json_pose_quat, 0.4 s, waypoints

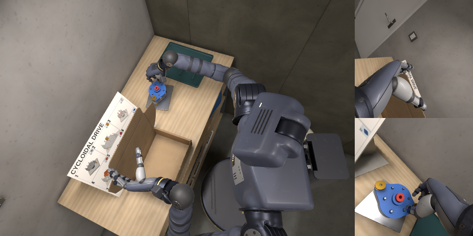R 488 -510 107, 0 0 -100, 99 -15 0, 16, tips 18 26 124, 15 70 126, 6 43 74, -10 40 66, -22 39 59. L 493 7 447, 54 -84 -5, -80 -53 27, 96, tips 15 12 123, 21 -106 124, 4 -106 125, -13 -107 122, -28 -104 102. Base. Camera 232 179 1198, 11 -39 -91, -99 -3 -11
{"right": {"position": [0.488, -0.510, 0.107], "rotation": [0.001, 0.760, 0.650, -0.001], "gripper": 0.016, "thumb": [0.018, 0.026, 0.124], "index": [0.015, 0.070, 0.126], "middle": [0.006, 0.043, 0.074], "ring": [-0.010, 0.040, 0.066], "little": [-0.022, 0.039, 0.059]}, "left": {"position": [0.493, 0.007, 0.447], "rotation": [0.410, 0.679, -0.259, 0.552], "gripper": 0.096, "thumb": [0.015, 0.012, 0.123], "index": [0.021, -0.106, 0.124], "middle": [0.004, -0.106, 0.125], "ring": [-0.013, -0.107, 0.122], "little": [-0.028, -0.104, 0.102]}, "base": [0.000, 0.000, 0.000]}

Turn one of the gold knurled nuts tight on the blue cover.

{"right": {"position": [0.461, -0.526, 0.108], "rotation": [0.004, 0.761, 0.648, 0.000], "gripper": 0.018, "thumb": [0.015, 0.024, 0.124], "index": [0.016, 0.069, 0.125], "middle": [0.006, 0.043, 0.075], "ring": [-0.010, 0.041, 0.065]}, "left": {"position": [0.491, 0.006, 0.448], "rotation": [0.409, 0.680, -0.253, 0.553]}}
